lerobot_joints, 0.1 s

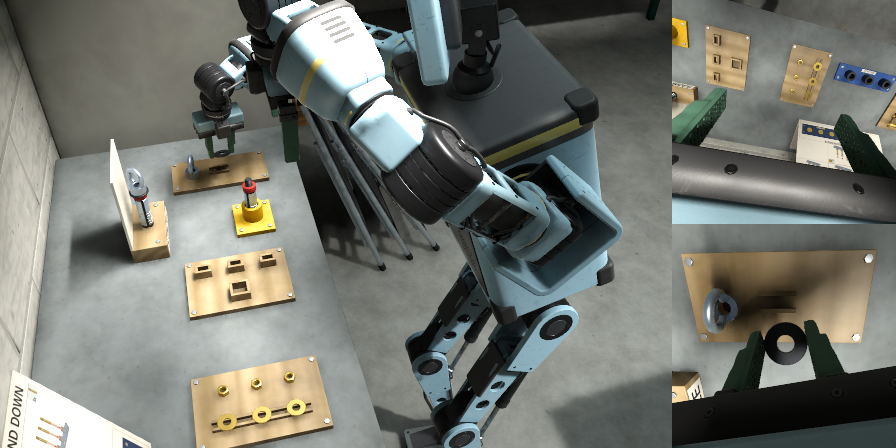R joints 97 64 -85 91 -104 87 105, 504 -463 91, 5 -16 -99, -98 -21 -1, 41. L joints 152 22 -89 75 -52 115 -118, 415 121 515, 0 -1 -100, 0 100 -1, 110. Torso joints 472. Base. Camera 522 1000 1109, -15 -73 -66, -97 22 -3
{"right_j1.pos": 96.9, "right_j2.pos": 64.3, "right_j3.pos": -84.6, "right_j4.pos": 90.7, "right_j5.pos": -104.2, "right_j6.pos": 87.4, "right_j7.pos": 104.8, "right_grip.pos": 37, "left_j1.pos": 152.0, "left_j2.pos": 22.2, "left_j3.pos": -89.2, "left_j4.pos": 75.1, "left_j5.pos": -52.0, "left_j6.pos": 115.1, "left_j7.pos": -118.0, "left_grip.pos": 100, "t1.pos": 472.0, "forward.pos": 0.0, "left.pos": 0.0, "turn_left.pos": 0.0}

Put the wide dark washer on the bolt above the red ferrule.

{"right_j1.pos": 98.6, "right_j2.pos": 64.8, "right_j3.pos": -84.4, "right_j4.pos": 102.6, "right_j5.pos": -107.1, "right_j6.pos": 90.9, "right_j7.pos": 103.6, "right_grip.pos": 28, "left_j1.pos": 151.9, "left_j2.pos": 22.2, "left_j3.pos": -89.2, "left_j4.pos": 75.2, "left_j5.pos": -52.0, "left_j6.pos": 115.0, "left_j7.pos": -118.0, "left_grip.pos": 100, "t1.pos": 472.1, "forward.pos": 0.0, "left.pos": -0.1, "turn_left.pos": 0.0}
